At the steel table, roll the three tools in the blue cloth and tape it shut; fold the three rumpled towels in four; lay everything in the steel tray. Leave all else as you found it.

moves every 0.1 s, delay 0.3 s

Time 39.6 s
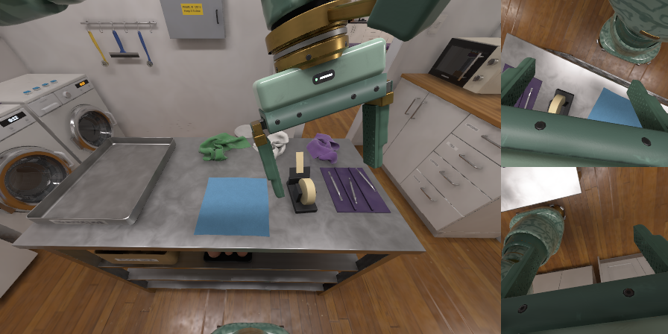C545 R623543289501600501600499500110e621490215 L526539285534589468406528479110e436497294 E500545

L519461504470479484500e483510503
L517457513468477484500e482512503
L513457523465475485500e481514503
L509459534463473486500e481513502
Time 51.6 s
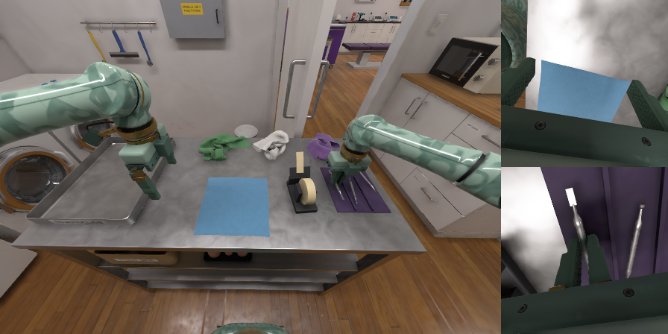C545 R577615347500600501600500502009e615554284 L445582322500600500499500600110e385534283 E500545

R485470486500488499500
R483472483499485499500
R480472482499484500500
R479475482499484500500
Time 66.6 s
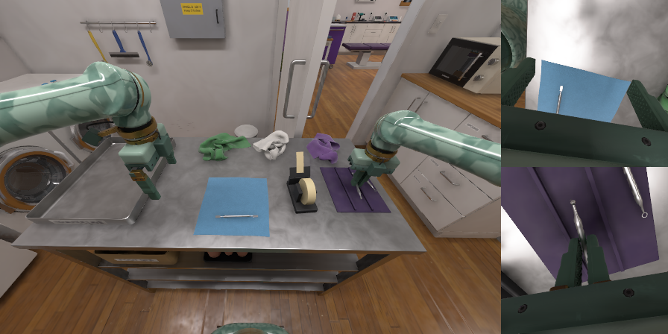C545 R591609341500600500599500483008e624549276 L445582322500600500499500600110e385534283 E500545

R475479488499483500500
R474479487499483500500
R474479488500483500500
R474481489500483500500
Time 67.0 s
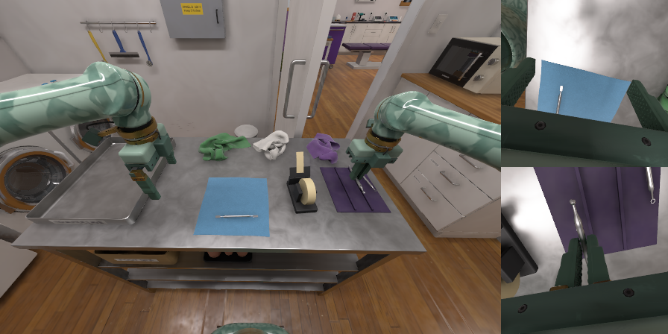C545 R582598338500600501600500501008e624544277 L445582322500600500499500600110e385534283 E500545

R473485489499483500500
R471489491499483500500
R470494492500483500500
R470497493500484500500
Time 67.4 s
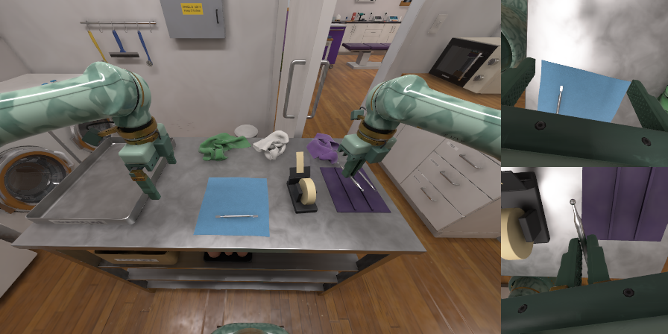C545 R571589333500600501596500527008e621541280 L445582322500600500499500600110e385534283 E500545

R469499494500484500500
R468500494500483501500
R468501494500483501500
R469501494500483500500
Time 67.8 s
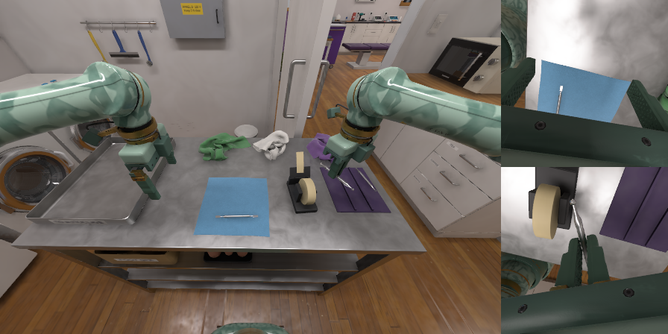C545 R558586329500600500586499551008e616539286 L445582322500600500499500600110e385534283 E500545

R469500495500483500500
R469500495500484500500
R468500494500483500500
R468501494500483500500
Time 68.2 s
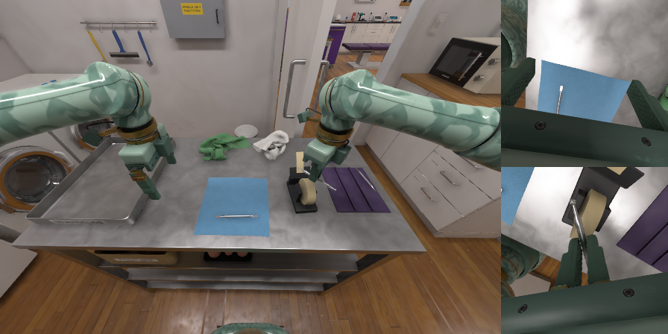C545 R543586327500600500569500572008e607540293 L445582322500600500499500600110e385534283 E500545

R467502494500483501500e475508512
R466505495500484501500e472512512
R464510496500485500500
R460516497500485500500
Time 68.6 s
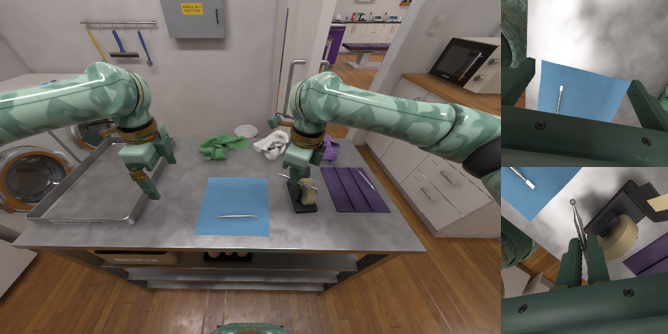C545 R529587325501600500549500587008e596541299 L445582322500600500499500600110e386534283 E500545

R458520497501486501500
R457523497501486501500
R458524498501487501500e460525502
R462525498501488501500e463524499
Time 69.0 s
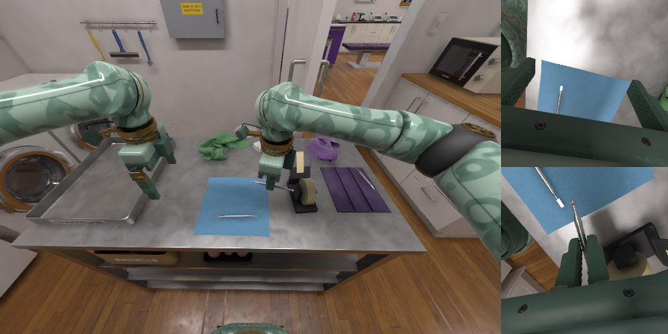C545 R513591323500600499526500596008e582546304 L445582322500600500499500600110e386533283 E500545

R468524499501490500500e469522496
R478523499501493500500
R487522499501496501500
R494520500
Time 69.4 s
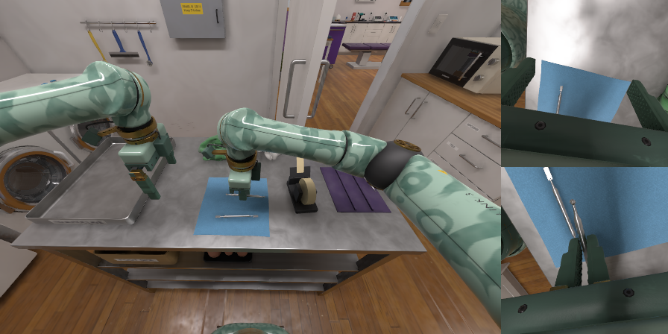C545 R494602322500600500506500600008e565556305 L445582322500600500499500600110e386534283 E500545

R499516500
R501511500
R501507500
hold
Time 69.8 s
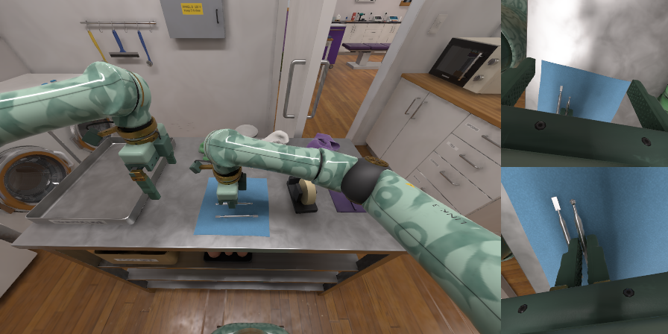C545 R487612321500600500499500600008e557563303 L445582322500600500499500600110e386534283 E500545

hold
hold
R500501500
R500503499
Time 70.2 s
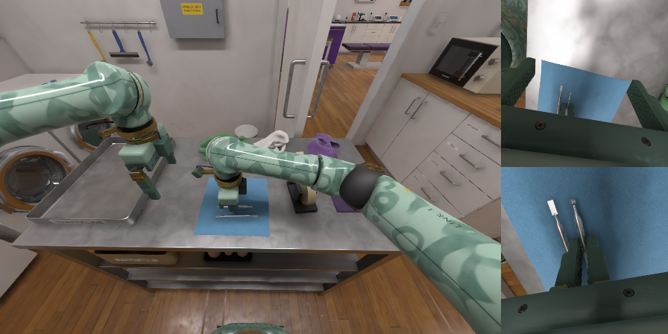C545 R488616321500600500499500600008e558566303 L445582322500600500499500600110e386534283 E500545

R500505499
R501506499
R501506499
R500504499
hold
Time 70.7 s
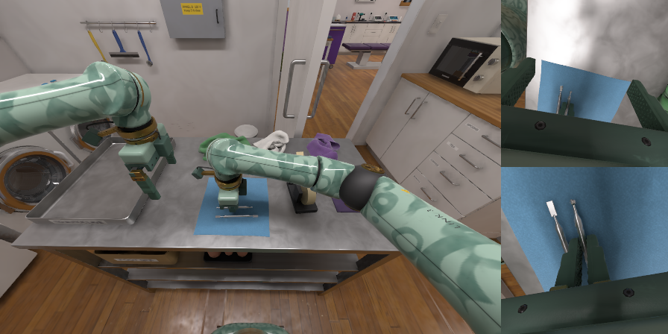C545 R488617321500600500499500600008e558567302 L445582322500600500499500600110e386534283 E500545

R500500499
hold
hold
R500499500499500500508
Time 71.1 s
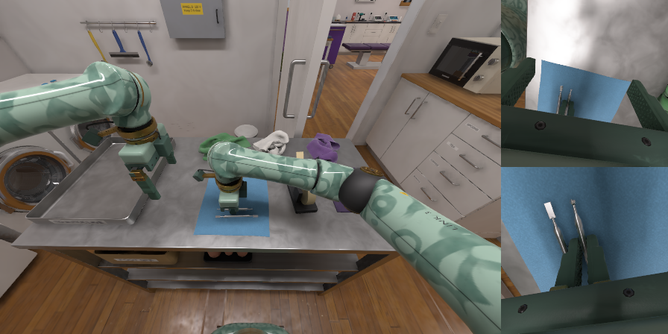C545 R488619321500600500499500600008e558568302 L445582322500600500499500600110e386534283 E500545

hold
hold
hold
R500500499
hold
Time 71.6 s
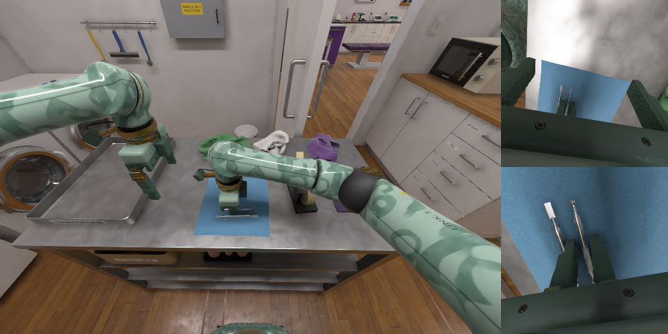C545 R488619321500600499499501600016e558568302 L445582322500600500499500600110e386534283 E500545

hold
hold
R500496500
R501491499
R501483499501500500500
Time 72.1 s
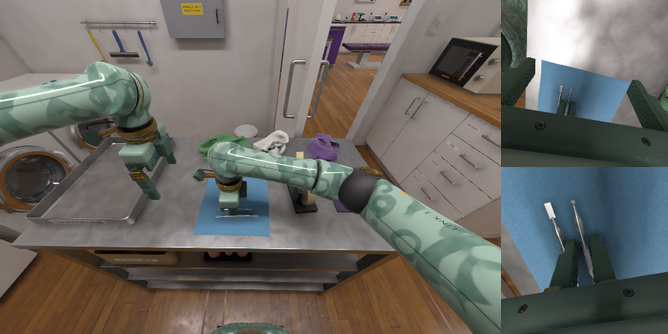C545 R488619321500600499499501600016e558568302 L445582322500600500499500600110e386534283 E500545

R503477499501501500503
R509472500500503500500
R517470500500506500500
R527470501500510500500e525479505
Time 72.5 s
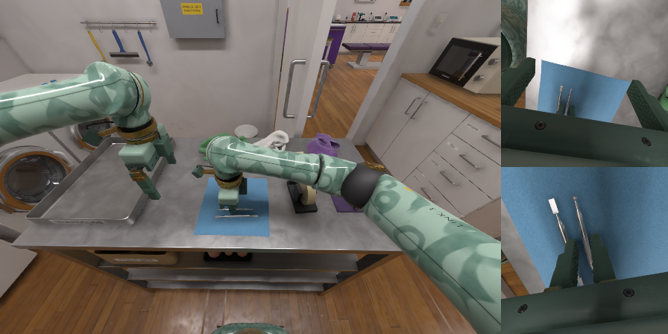C545 R488614321500600501499499600017e558565303 L445582322500600500499500600110e385534283 E500545

R535470501499513499504e533479502
R539471501499514499500
R542473502499515500500
R543478503499517500500
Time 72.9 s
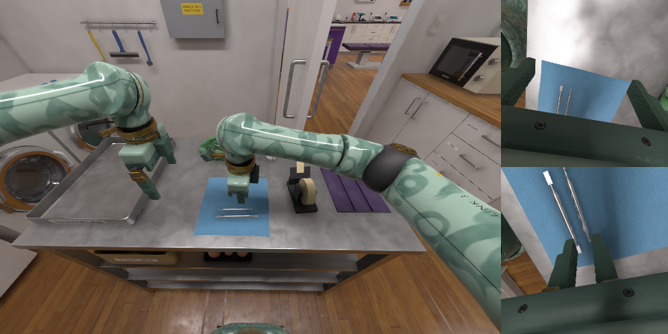C545 R497601322499600501511499599023e566556305 L445582322500600500499500600110e386534283 E500545

R543483504499517499500
R542489506499517499500
R542494507499517500500
R542497507500517500500e533498485
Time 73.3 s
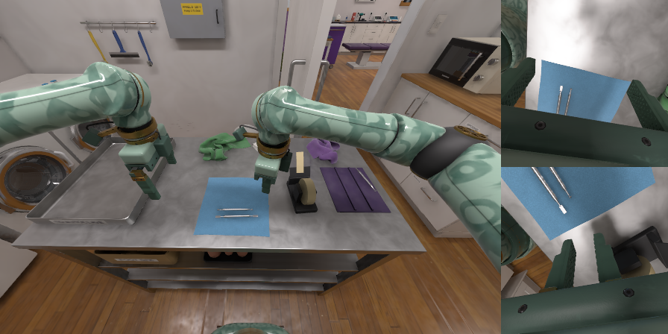C545 R515590323499600501534499594023e583546304 L445582322500600500499500600110e385534283 E500545

R542499507500517499500e530500484
R541499507499517499500
R541498507500517500503
R541499507500517500500
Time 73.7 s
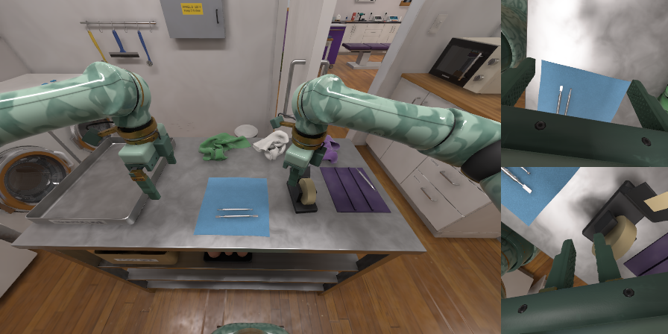C545 R534588326499600501557500582023e598542298 L445582322500600500499500600110e385534283 E500545

R541499508500517500500
R541499508500517500500
R541500509500516499500
R541503511500515499500
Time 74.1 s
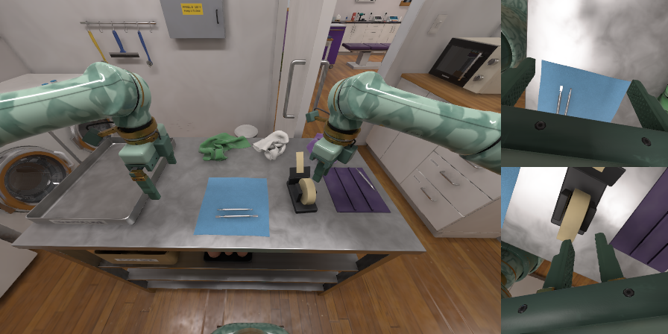C545 R552588330499600500576500564026e611542290 L445582322500600500499500600110e385534283 E500545

R541507514500513500500
R542512518500512500500
R542515520500510500500
R542517521501509500500
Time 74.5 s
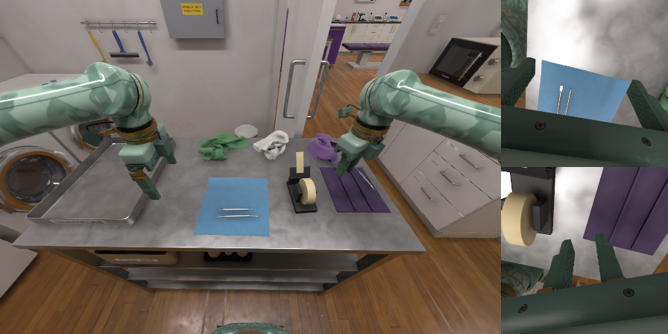C545 R571589335500600500590500544026e619541282 L445582322500600500499500600110e385534283 E500545

R542518522501509499500
R542518523501509499500
R540519522501509500500
R533520518501508500500
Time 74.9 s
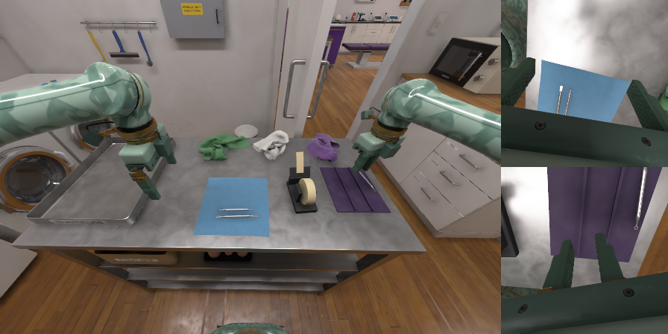C545 R590596343499600500596501529026e623545278 L445582322500600500499500600110e385534283 E500545

R526519514501505499500
R516520510501503499500
R507521505
R502519502
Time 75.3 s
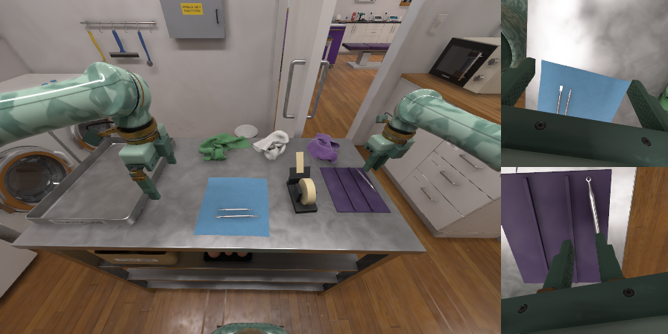C545 R606605352499600500599501517026e621548280 L445582322500600500499500600110e385534283 E500545

R500516501
R499511500
R499507500
hold
